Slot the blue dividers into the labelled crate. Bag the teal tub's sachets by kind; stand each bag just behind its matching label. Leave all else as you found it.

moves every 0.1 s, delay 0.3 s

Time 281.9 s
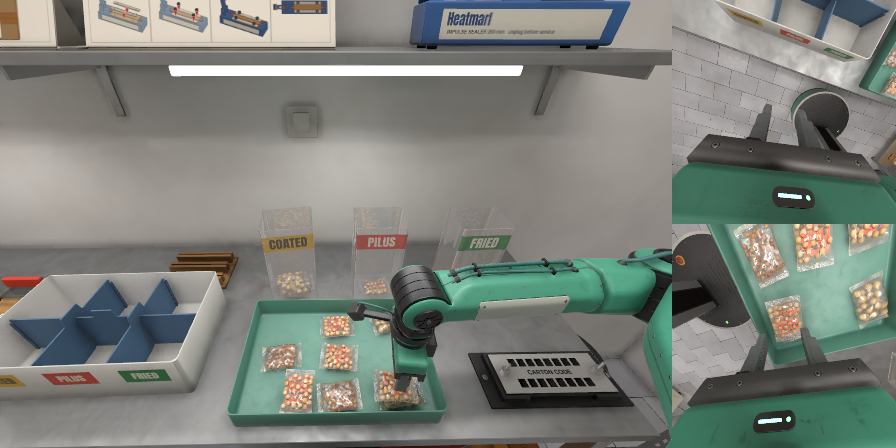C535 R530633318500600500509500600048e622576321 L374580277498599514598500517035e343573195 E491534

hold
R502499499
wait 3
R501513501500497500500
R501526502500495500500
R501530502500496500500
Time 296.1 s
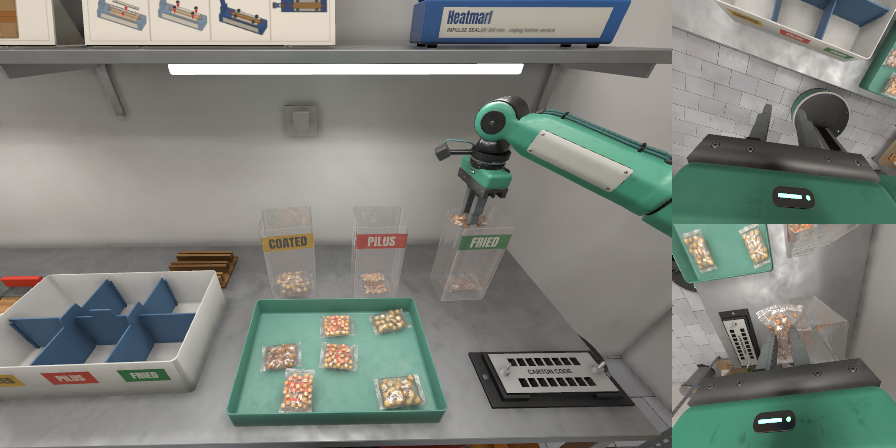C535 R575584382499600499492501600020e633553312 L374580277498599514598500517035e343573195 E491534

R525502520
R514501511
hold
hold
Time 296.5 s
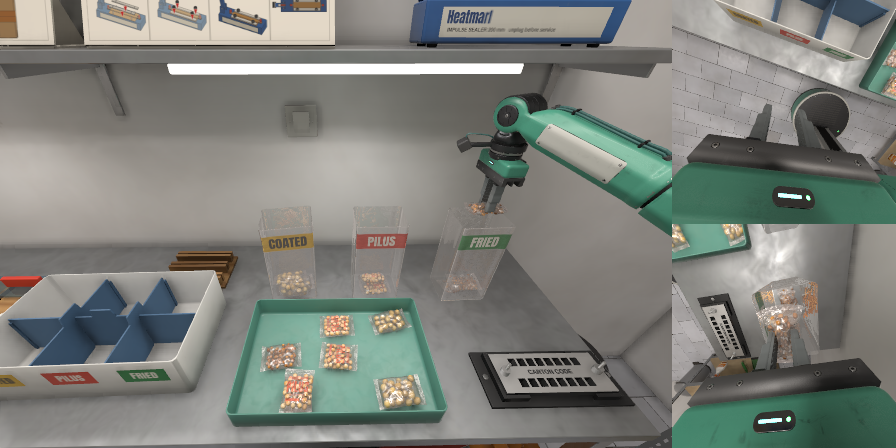C535 R590585395499600499493501600020e631553314 L374580277497599514598500517035e343573195 E491534

hold
hold
hold
hold
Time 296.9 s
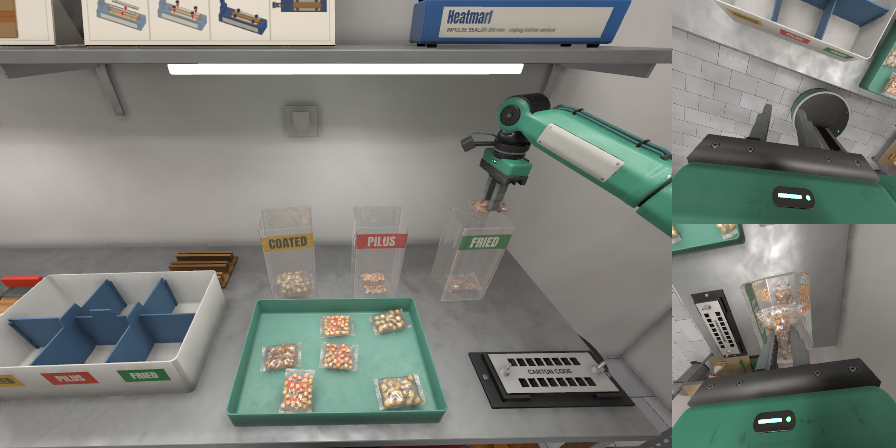C535 R593585397500600500493500600020e630553315 L374580277498599514598500517035e343573195 E491534

R499499499
hold
hold
hold
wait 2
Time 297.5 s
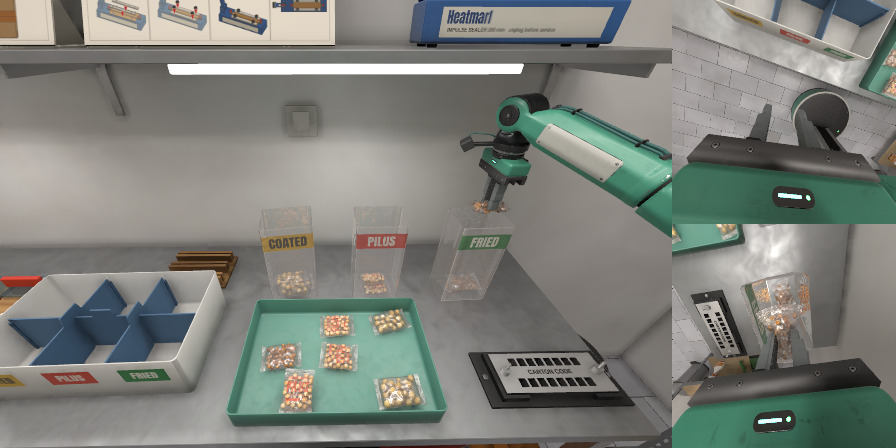C535 R592586397500600500493500600020e630553315 L374580277498599514598500517035e343573195 E491534

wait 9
R499508499
R498517498
R498528498e502508499
R500535499e503509498
R501538498
R501535498
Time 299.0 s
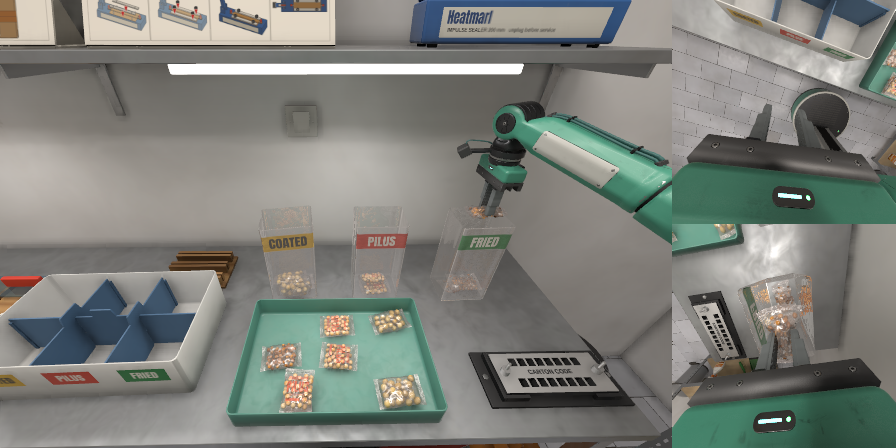C535 R592591397500600500493500600020e631555314 L374580277498599514598500517035e343573195 E491534

R500527499
R500518499500500500528
R500509499
hold
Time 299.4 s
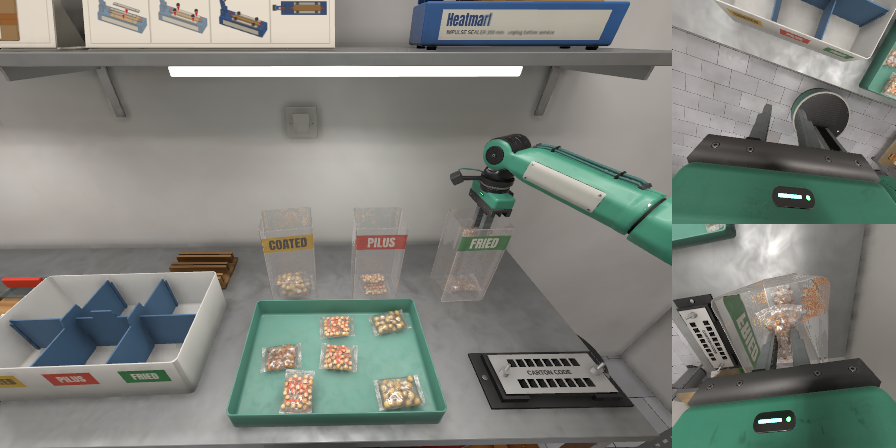C535 R592607397500600500493500600020e632561313 L374581277498599514598500517035e343573194 E491534

hold
hold
hold
R500496499
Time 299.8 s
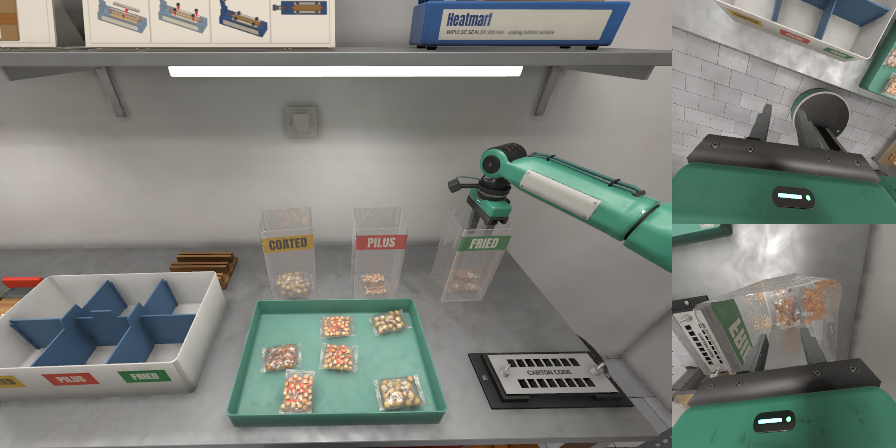C535 R592611397500600500494500600048e632563313 L374581277498599514598500517035e343573194 E491534

R500479499
R500461499
R499452498
R495454495500501500500e495482504
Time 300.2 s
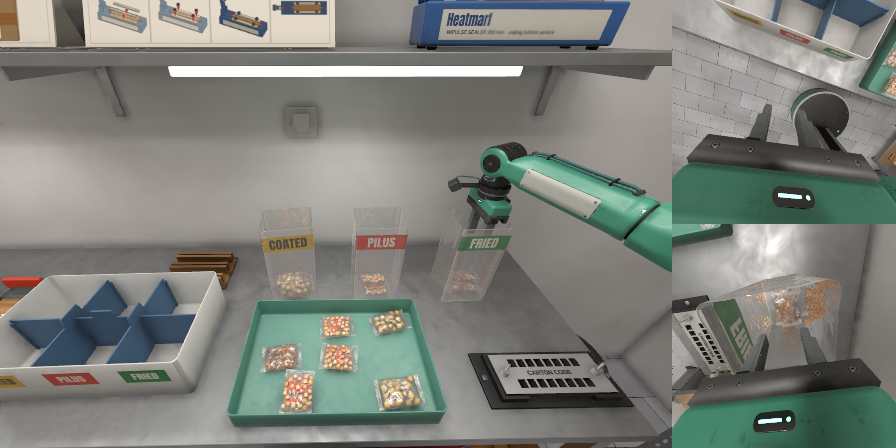C535 R592610396500600500494500600048e632562313 L374580277498599514598500517035e343573194 E491534

R484465488500507500500e496485503
R471479479500512500500e499492500
R461491472500515500500
R457497469500517500500
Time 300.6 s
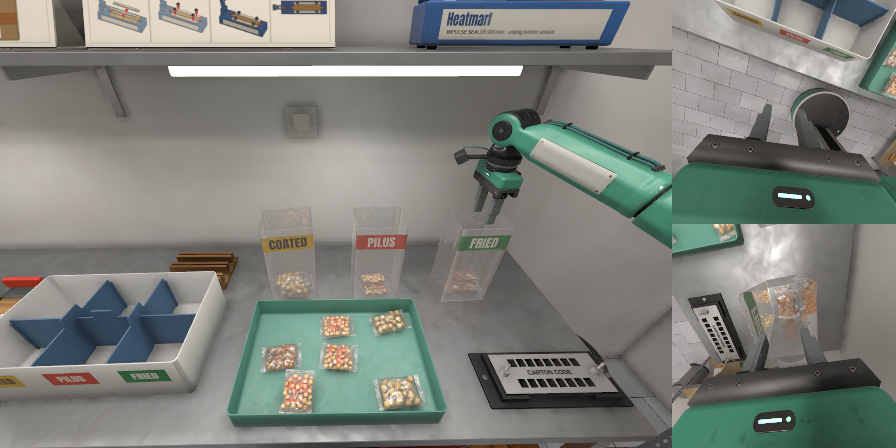C535 R590590395500600500495500600048e631556314 L374580277498599514598500517035e343573194 E491534

R456501468500517501500
R455502468500517501500
R456506468500517500500e493500507
R456510468500517500500e491498508
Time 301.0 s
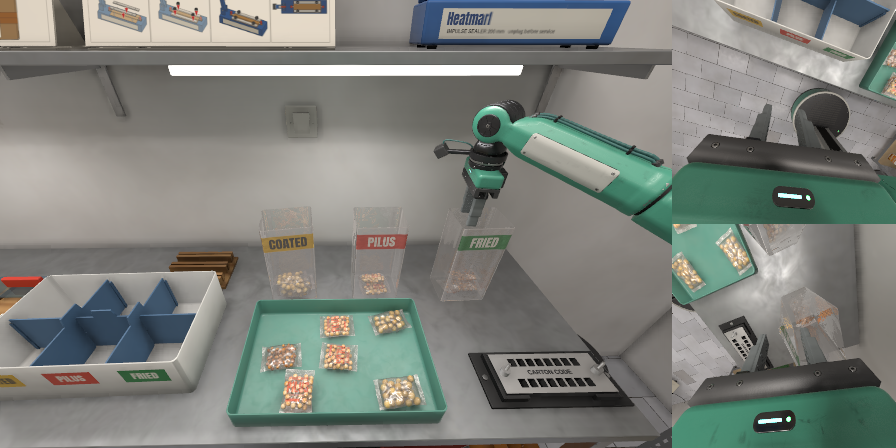C535 R573587384501600500518500598048e631554314 L374580277498599514598500517035e343573195 E491534

R457515469500518501500
R458519470499518501500
R459521471499517501500
R460523471500517501500
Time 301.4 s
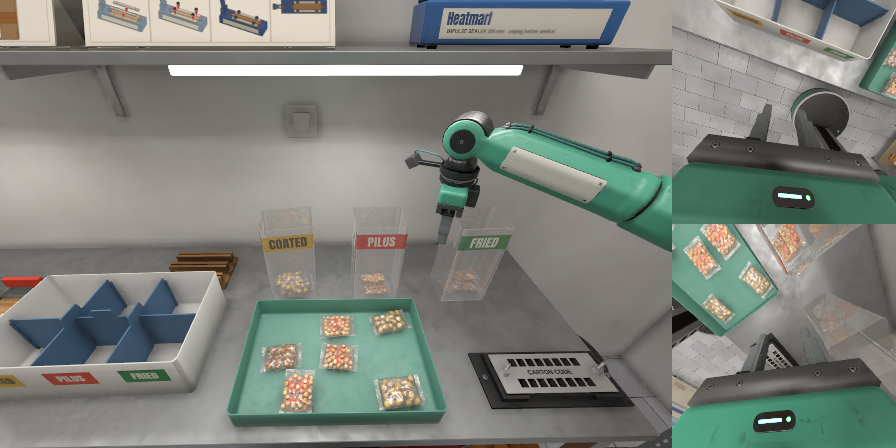C535 R555590370501600501542499591048e629553316 L374580277498599514598500517035e343572195 E491534

R460523471500517501500
R460522470500517501500
R460522471500516501500e476505517
R460522471500517501500
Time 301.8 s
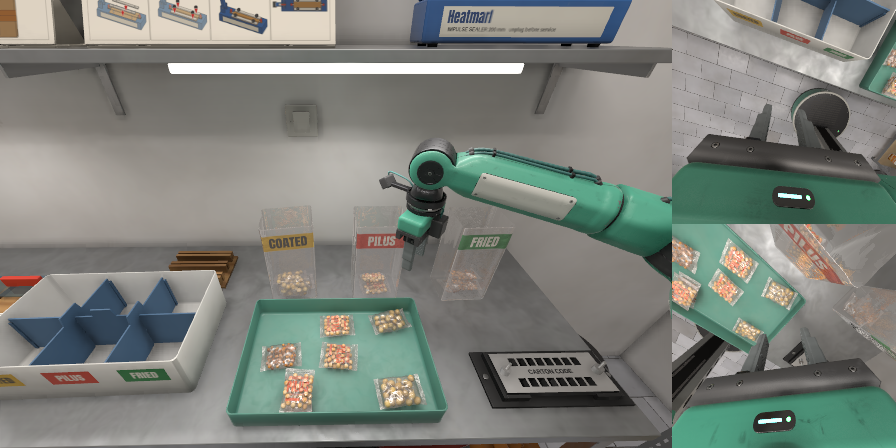C535 R537599358500600500564499577048e623556321 L374579277498599514598500517035e343573195 E491534

R460522471500517501500
R460522471500517500500
R461522471500517500500
R461523471500517501500
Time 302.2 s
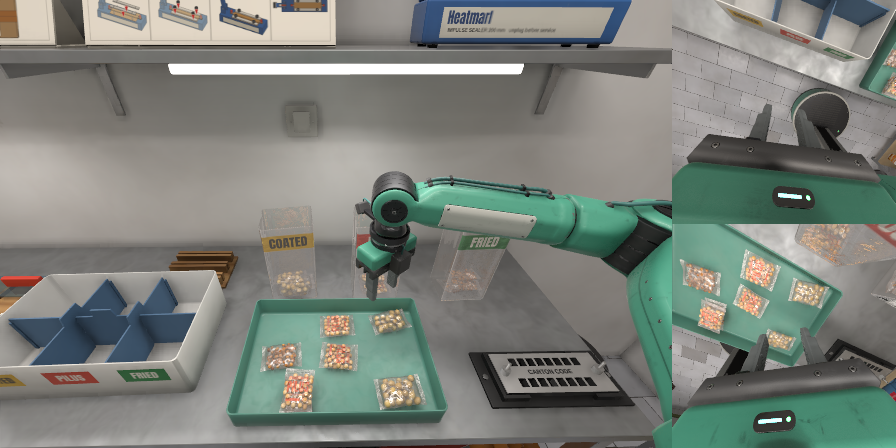C535 R520609345500600500581500558048e613559328 L374580277498599514598500517035e343573195 E491534

R461522471500517501500
R461522471500517501500e457514513
R460522472500517501500e455514511
R461521472500516501500e456516509
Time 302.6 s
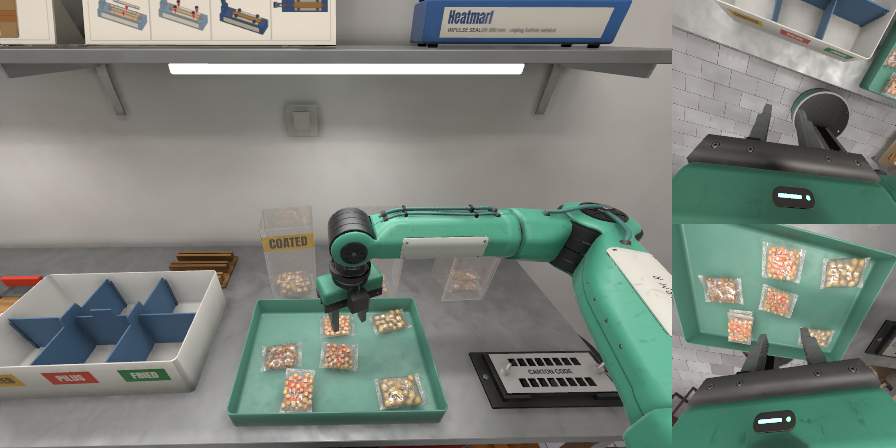C535 R503619333501600500593499536048e598565336 L374580277498599514598500517035e343573195 E491534

R467520475500514501500e461516506
R474514480500512501500
R484508487500507501500
R493504493
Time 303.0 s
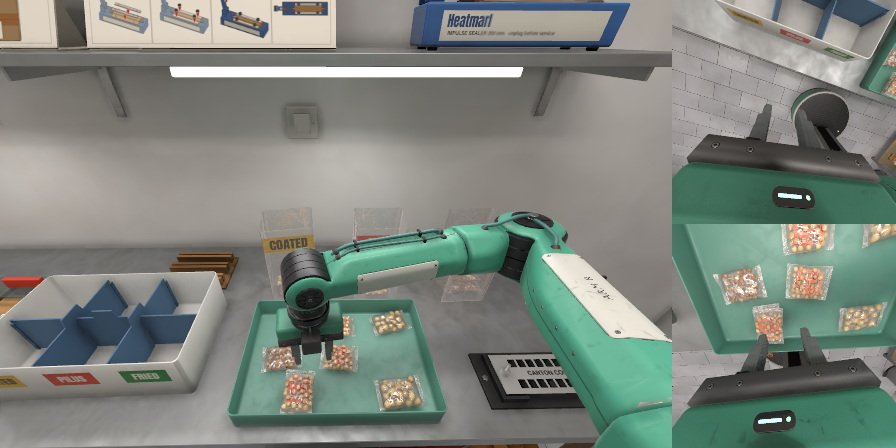C535 R486629321501600500599499513048e579572341 L374581277498599514598500517035e343573194 E491534

hold
hold
hold
hold
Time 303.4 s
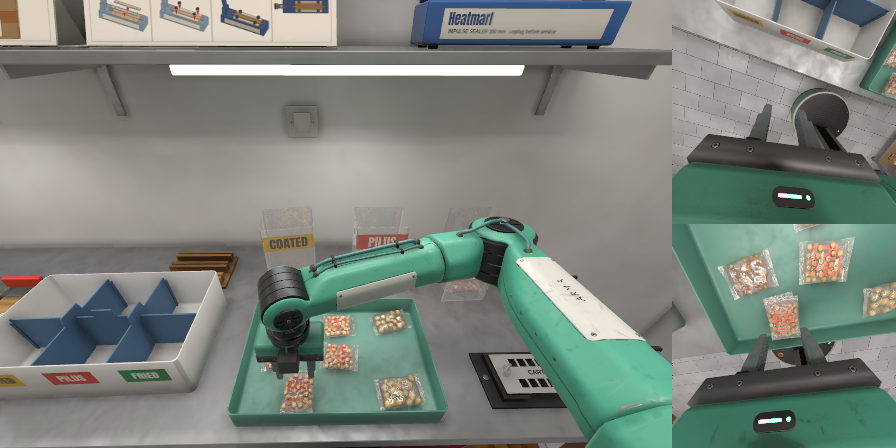C535 R480633316500600500600500504048e570575341 L374580277498599514598500517035e343573195 E491534

hold
hold
R502499499
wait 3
R502514498500503500500
R502528498500506500500
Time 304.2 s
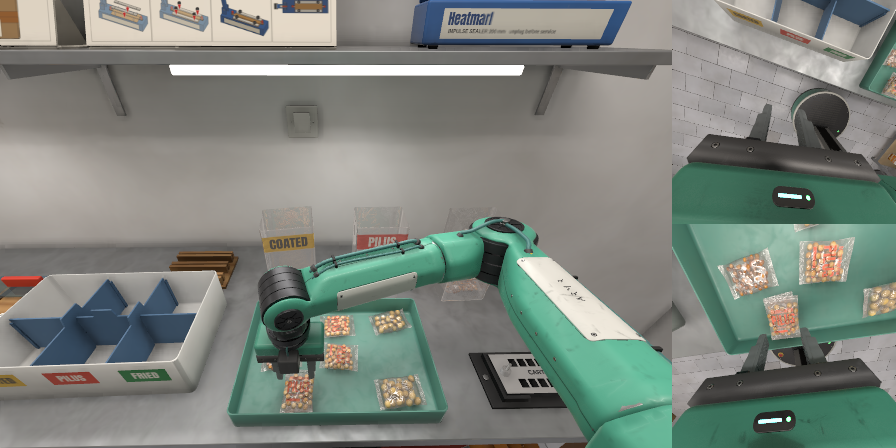C535 R480633316500600500600500504048e570575341 L374580277498599514598500517035e343573195 E491534

R502532498500505500500
R501528498
R501524498
R501520499e499509498
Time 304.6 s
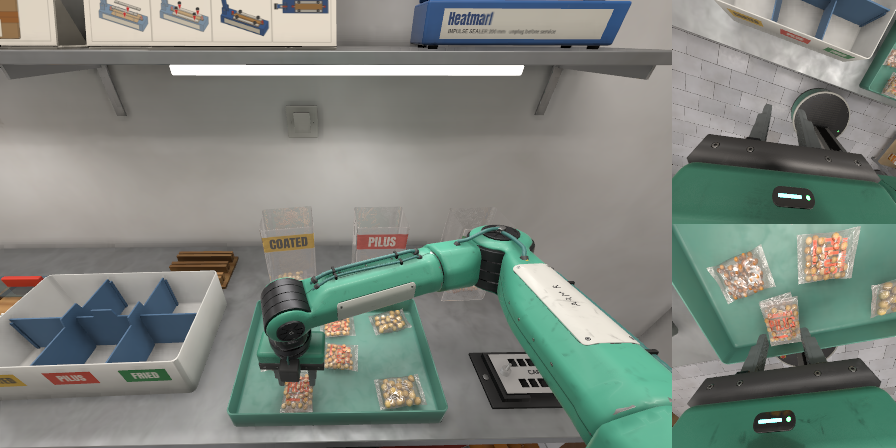C535 R481640316500600500600500499048e570579341 L374580277498599514598500517035e343573195 E491534

R501512500e499504499
hold
hold
R501499499500500500490
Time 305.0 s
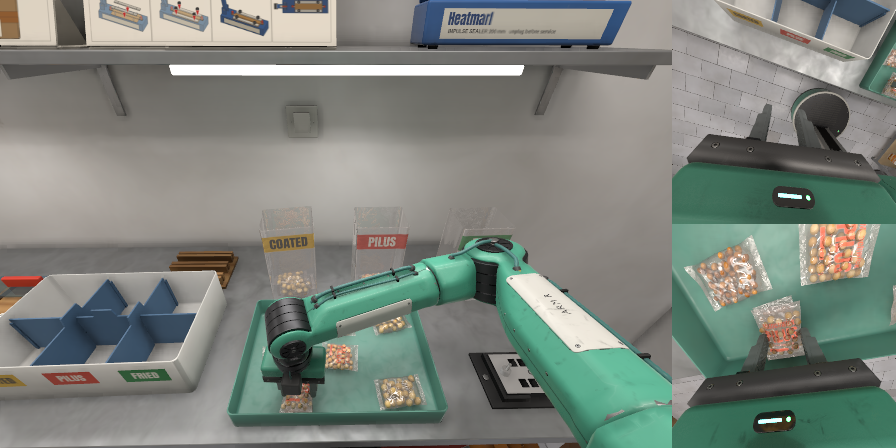C535 R481650316500600500600500498048e570585339 L374580277498599514598500517035e343573195 E491534

R501499499500500500490
R501499499500500500490
R501500499500500500490
R501500499500500500490
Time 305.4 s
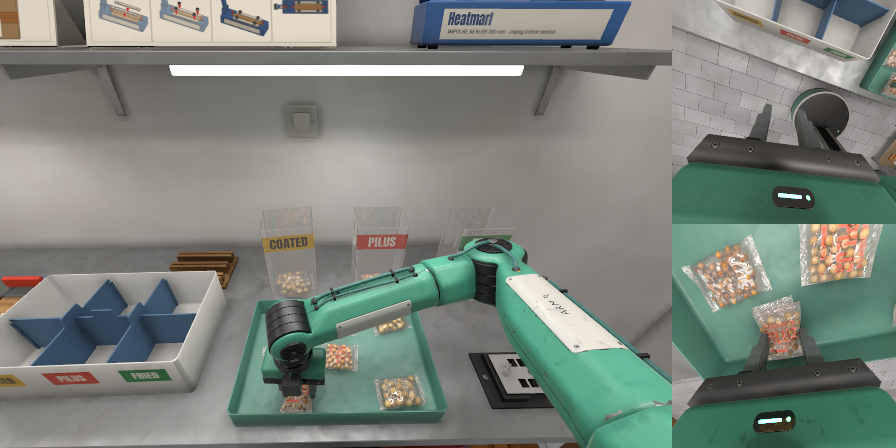C535 R481651316500600500600500498038e570585339 L374580277498599514598500517035e343573195 E491534

R501500499500500500490
hold
hold
hold
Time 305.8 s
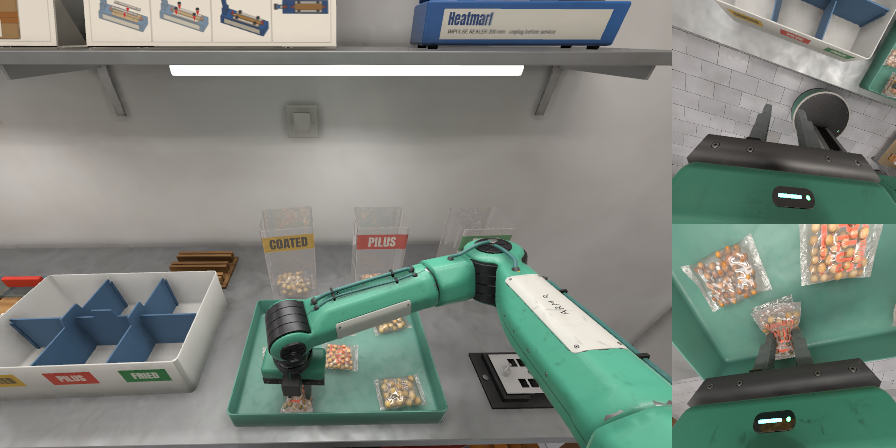C535 R481651316501600500600499498019e570585339 L374580277498599514598500517035e343573195 E491534

hold
R501497500
R501486500500500501503
R501473500
R503465503500498500500
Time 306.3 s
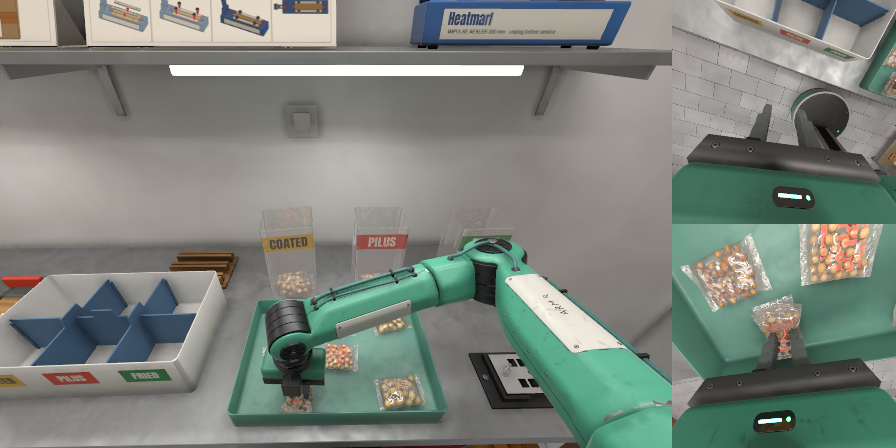C535 R481651316501600500600499498019e570585339 L374580277498599514598500517035e343573195 E491534

R506464509501496499497
R511466516501490500500
R516469523500485500500
R519471527499482500500
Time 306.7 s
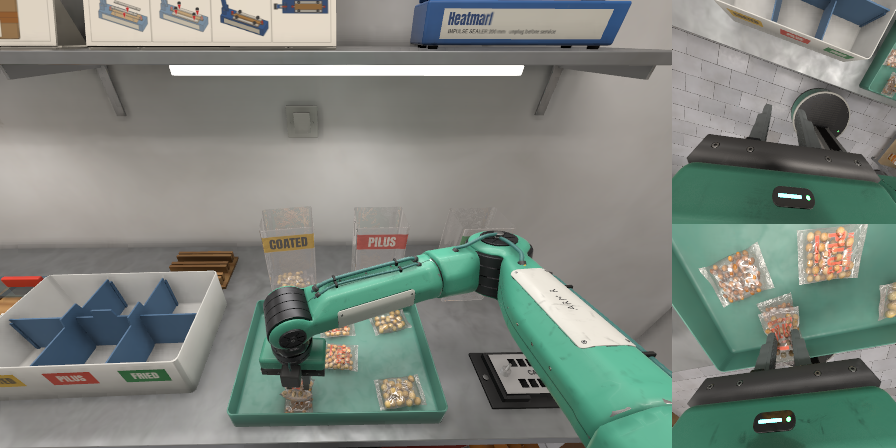C535 R481641316500600500600500499022e571581340 L374580277498599514598500517035e343573195 E491534

R519472528500481500500e520478498
R519472529500482500500
R519471529500482499500
R519472529500482499503
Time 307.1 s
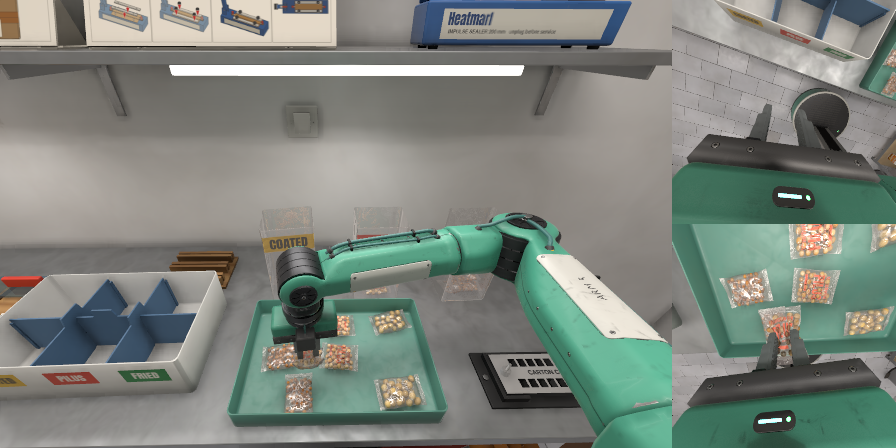C535 R486628326500600500598500519019e578572341 L374580277498599514598500517035e343573195 E491534

R518472529500482500500
R519472529500482500500
R519472528501481500500
R519472528501481500500
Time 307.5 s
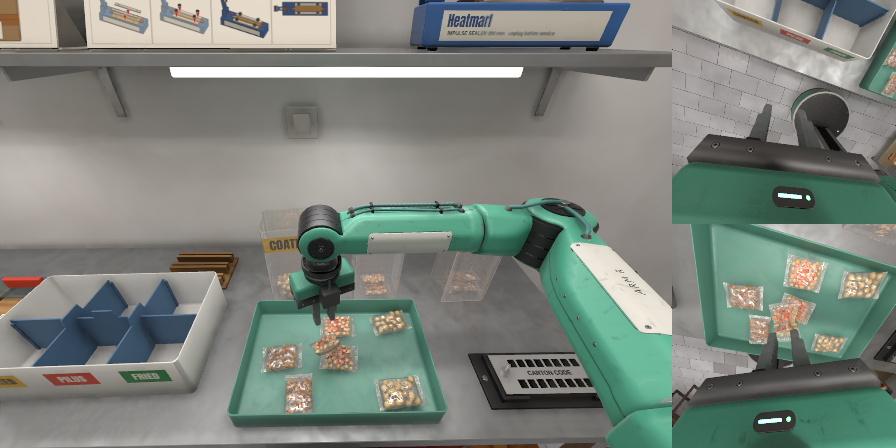C535 R494617339500600500589500545022e587564339 L374581277498599514598500517035e343573194 E491534

R518472528500482500500
R519472529500482499500
R519472529500482499500
R519473529500482500500
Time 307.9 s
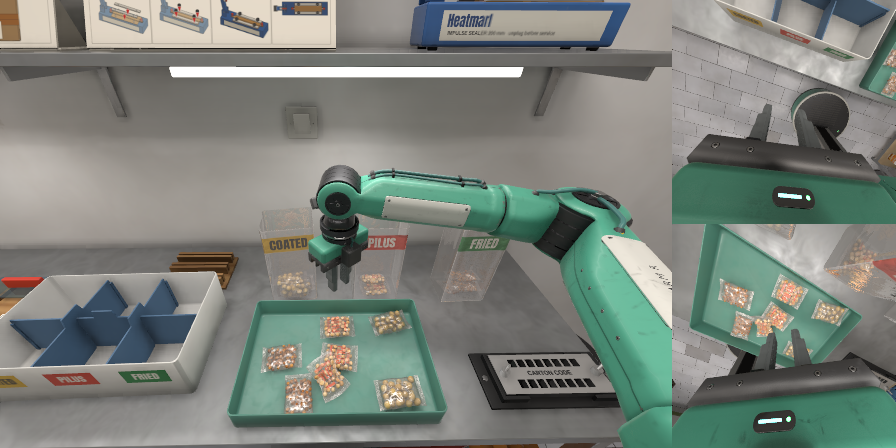C535 R501605351500600500574500568022e593559337 L374581277498599514598500517035e343573194 E491534

R520474529500482500500
R520478530501482500500
R520484531501482500500e502491498
R522491533500481500500
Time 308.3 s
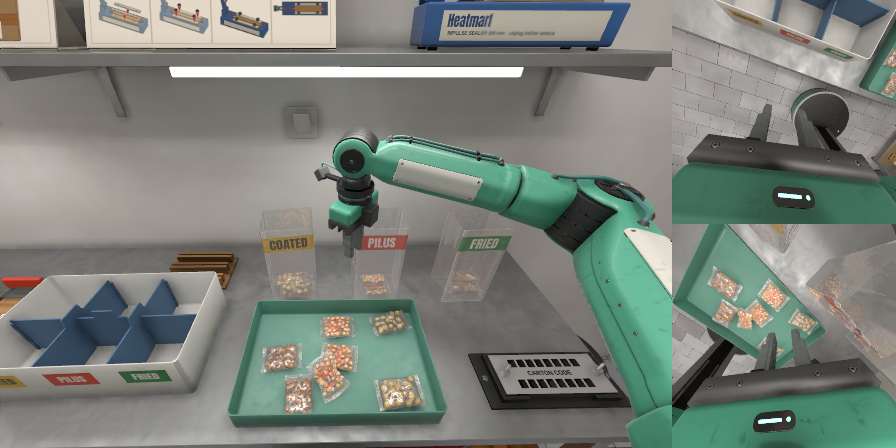C535 R508593364500600499553500585022e596554336 L374581277498599514598500517035e343573194 E491534

R523495535500481500500
R523499536501482500500
R523501535501482500500
R521502531501484499500
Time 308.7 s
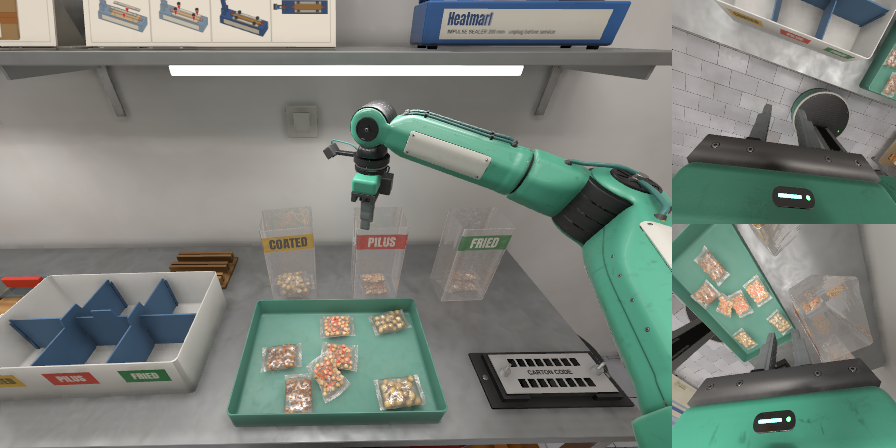C535 R517585378500600499528501596022e597550335 L374580277498599514598500517035e343573194 E491534

R517502525501487499500
R510501514501493500500
hold
hold
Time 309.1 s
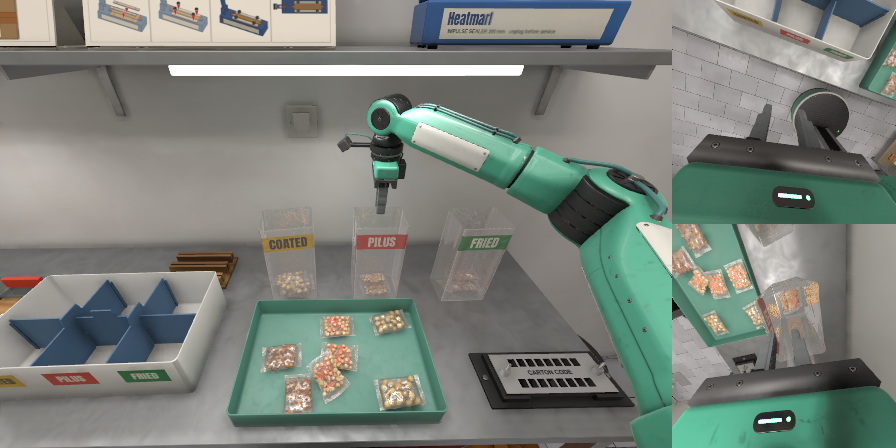C535 R525586393500600500502500600022e596551336 L374580277498599514598500517035e343573194 E491534

R501499499500500500500
hold
hold
R494500486500505500526
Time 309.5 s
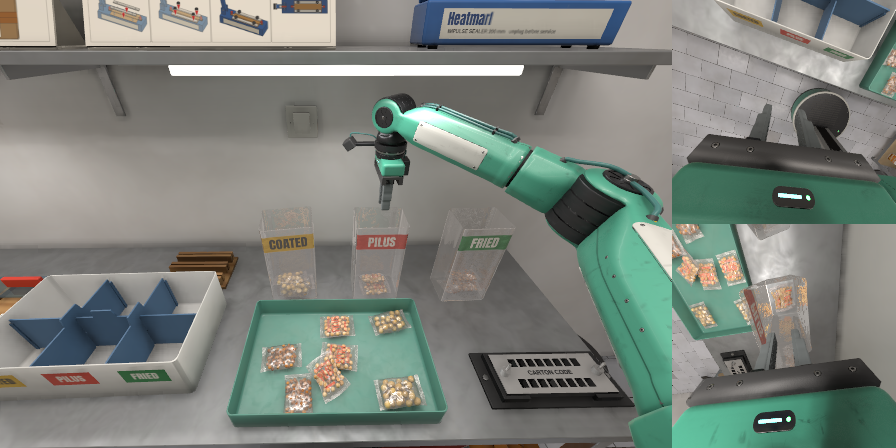C535 R528586397500600500496500600022e596551336 L374580276498599514598500517035e343573194 E491534

R488501471500509500500e507500497
R483501460501513500500e508500497
R480502454501515500500e507500497
R479507453500516500500
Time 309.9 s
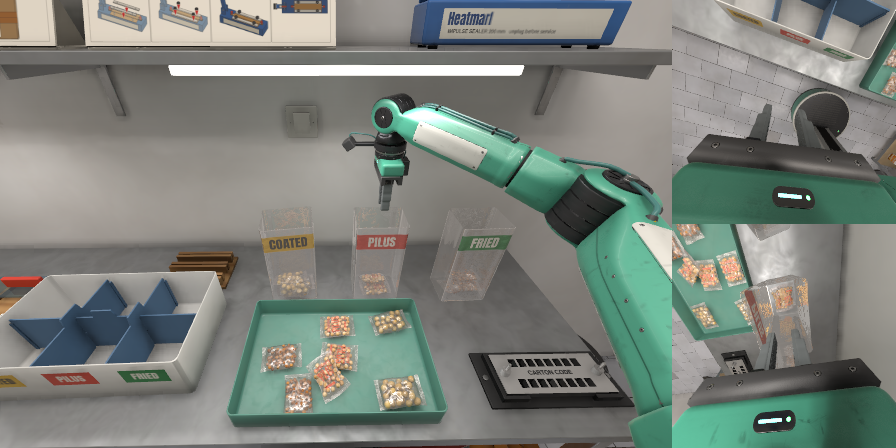C535 R527586395500600500499500600023e596551336 L374580276498599514598500517035e343573194 E491534

R480512454499517501500
R481519456499517501500
R482526459499517500500
R483532461499516500500
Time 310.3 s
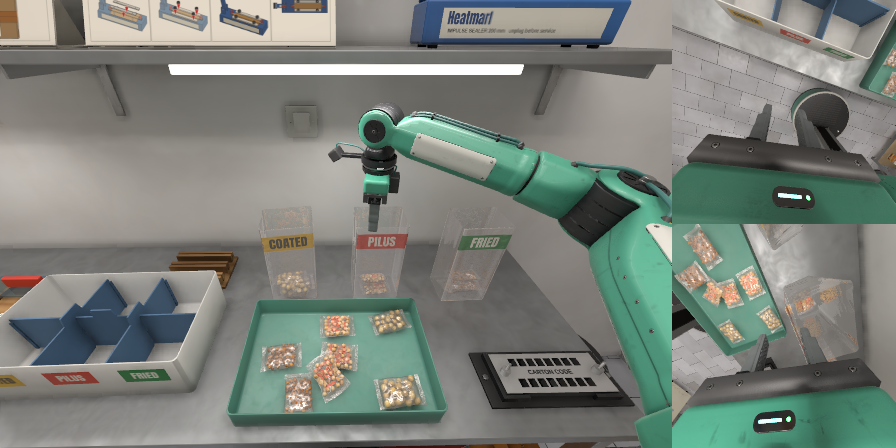C535 R519588377501600501519499598048e599551335 L374580277498599514598500517035e343573195 E491534

R484534463500516501500
R485535463500516501500e494515503
R484534464500516501500e492513504
R484534464500516501500
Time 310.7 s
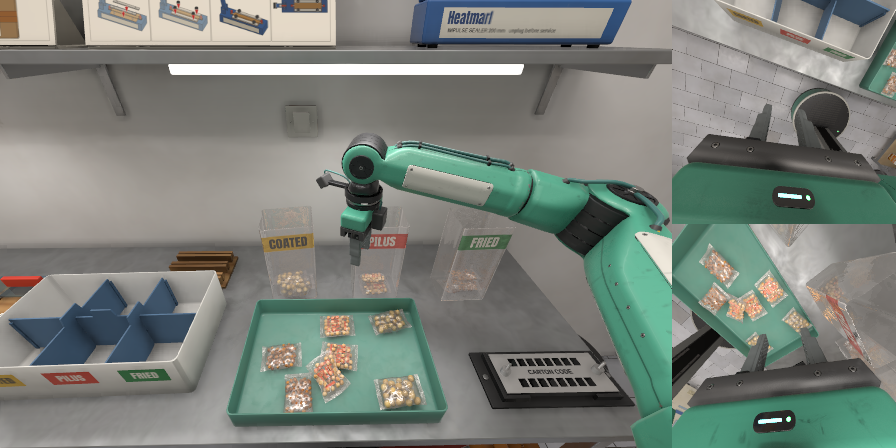C535 R511598360501600500543499590048e599556335 L374580277498599514598500517035e343573195 E491534

R485535464499516500500
R485534465499516500500
R485534465500515501500
R487530468500514501500
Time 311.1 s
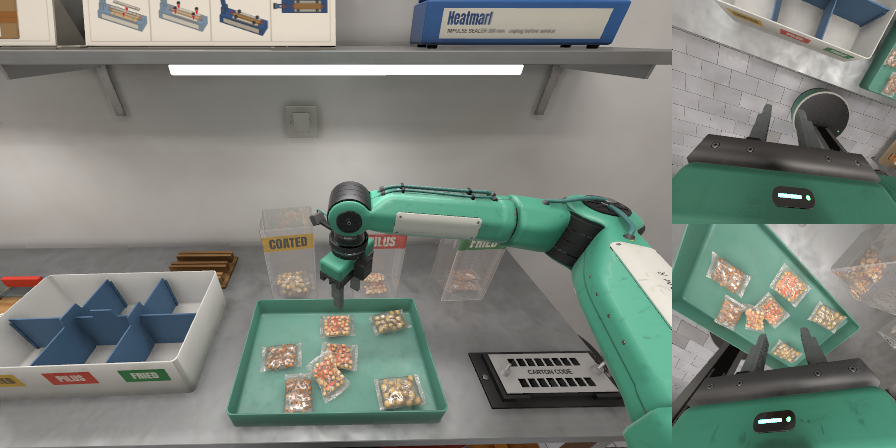C535 R504614344500600501563499577048e596563336 L374580277498599514598500517035e343573195 E491534

R489523474500511501500
R493514484500506500500
R498507492
R500502497
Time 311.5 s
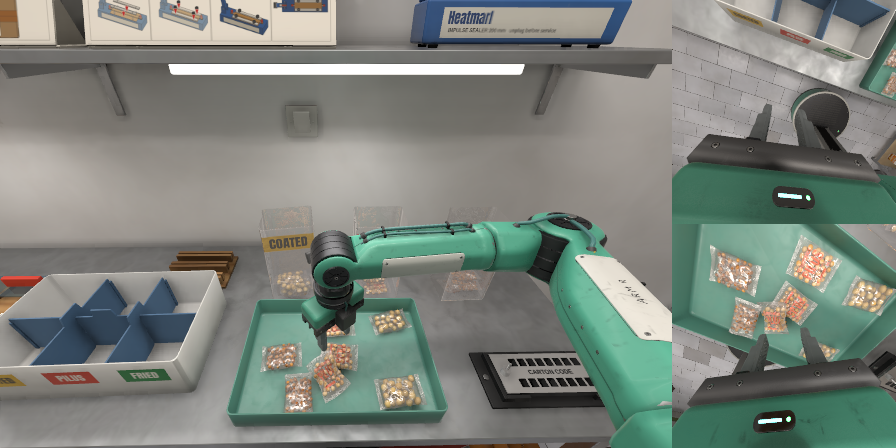C535 R497628330500600500579500561048e590572338 L374580277498599514598500517035e343573195 E491534

hold
hold
hold
R503516496500504500500
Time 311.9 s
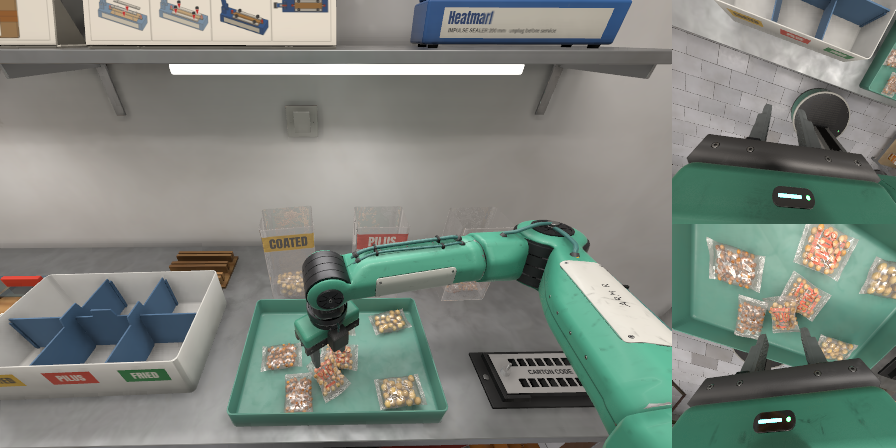C535 R495632326500600500582499557048e587575338 L374580277498599514598500517035e343573195 E491534

R505534494500506500500e503518496
R505540495500505501500e502520495
R502535498500502501500
R501532499
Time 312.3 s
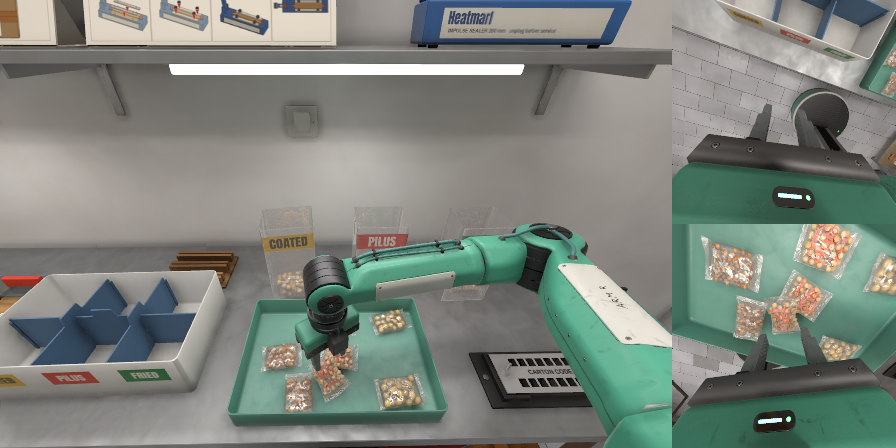C535 R496637325501600500584499554048e587576338 L374580277498599514598500517035e343573195 E491534

R501527499
R501516499
hold
R501500499
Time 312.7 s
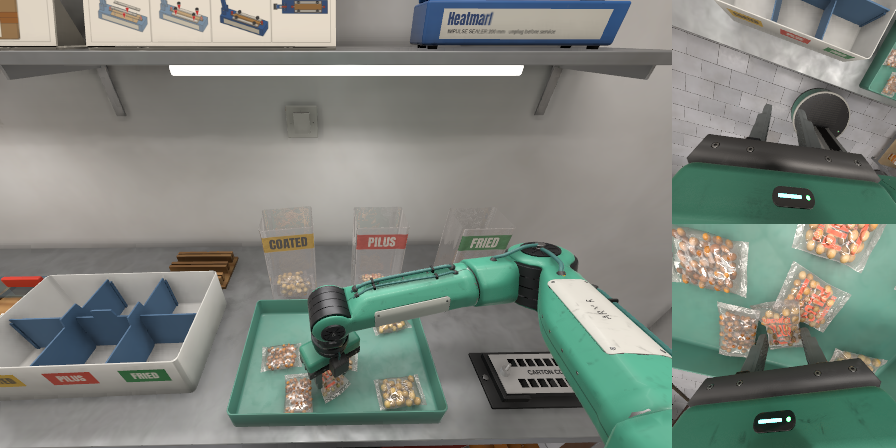C535 R496653324500600500586500552048e588585336 L374580277498599514598500517035e343573195 E491534

R501500499500500500490
R501500499500500500490
R501499499500500500490
R501499499500500500490
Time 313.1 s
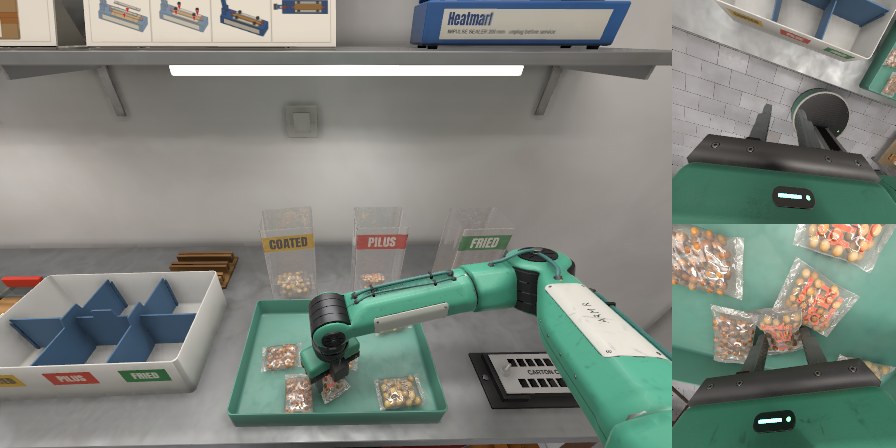C535 R496656324500600500586500552048e588587336 L374580277498599514598500517035e343573195 E491534

R501499499500500500490
R501500499500500500490
hold
hold
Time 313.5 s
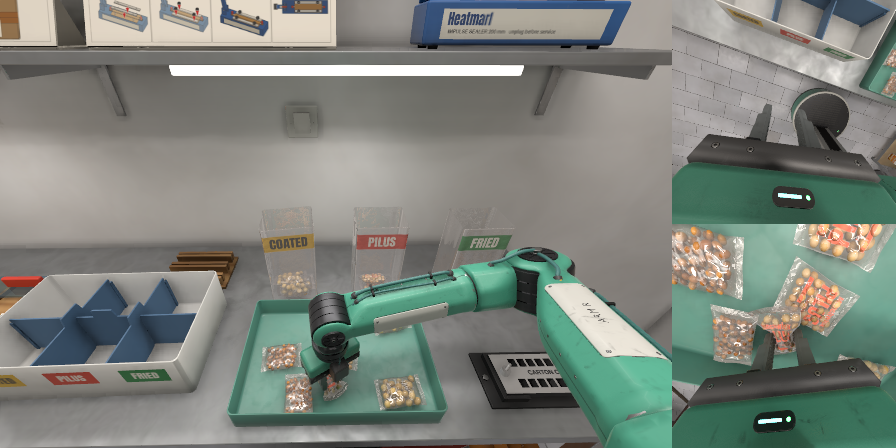C535 R497656324500600500586500551025e588587336 L374580277498599514598500517035e343573195 E491534

R501499500
hold
R501497500
R501486499
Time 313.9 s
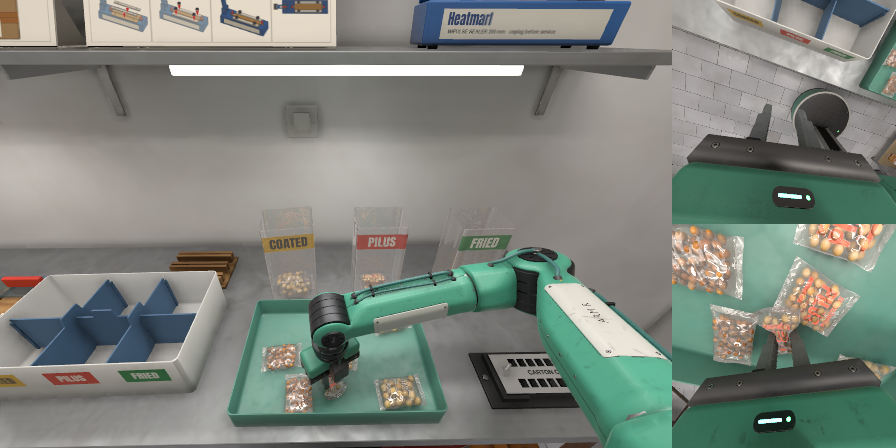C535 R497656324500600500586500552019e588587336 L374580277498599514598500517035e343573195 E491534

R501472500
R503463504500498500503
R505459509500496500500e506474504
R510458519500491500500e511471502
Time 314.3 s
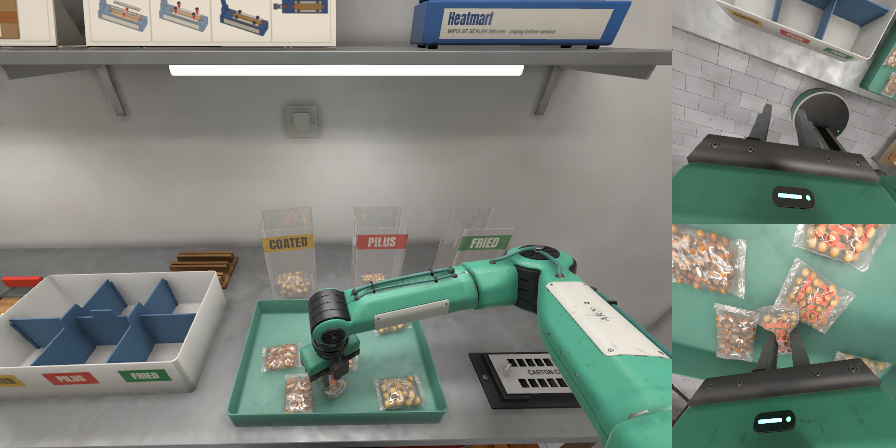C535 R496652324500600500586500552019e588586336 L374580277498599514598500517035e343573195 E491534

R514457527500486500497e513470500
R515458531500484500500
R516458532500484500500
R516458532500484500500
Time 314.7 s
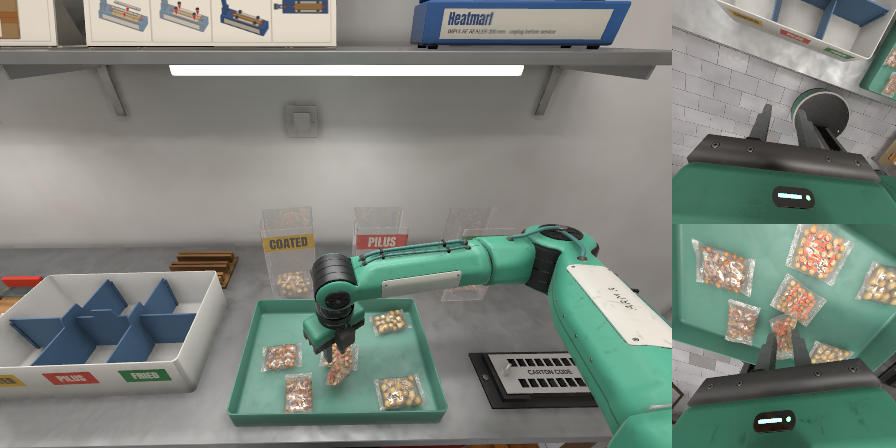C535 R499635331500600500580500560021e591576337 L374580277498599514598500517035e343573195 E491534

R516458532500484499500
R515458532500484499500
R515458532501484500500
R516459532501485500500
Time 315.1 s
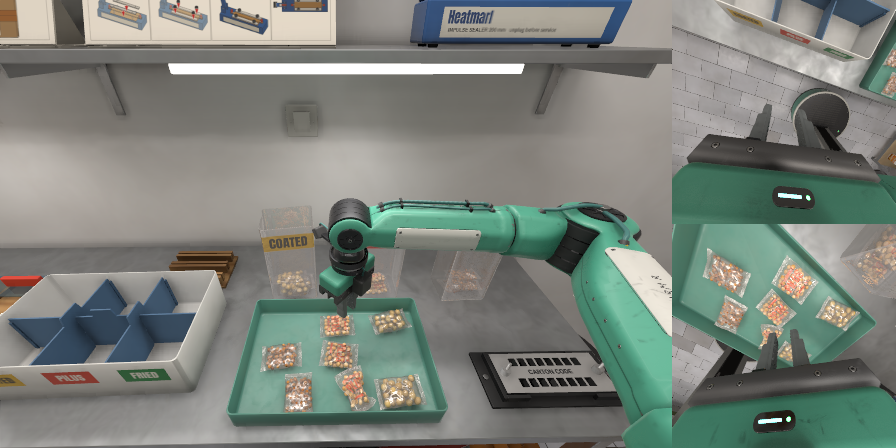C535 R505616344500600499563501577019e597565336 L374580277498599514598500517035e343573195 E491534

R517458533500485500500e502479498
R517461534500484500500
R518465536500483500500
R520475541500483499500
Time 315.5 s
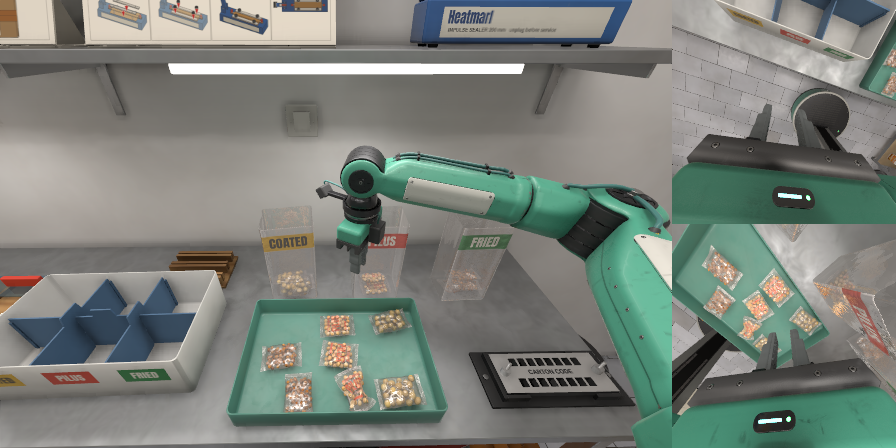C535 R511598359500600500544500590019e600557335 L374580277498599514598500517035e343573195 E491534

R522484546501483499500
R523494548501483500500
R523501547501484500500e492498503
R519503540501487500500
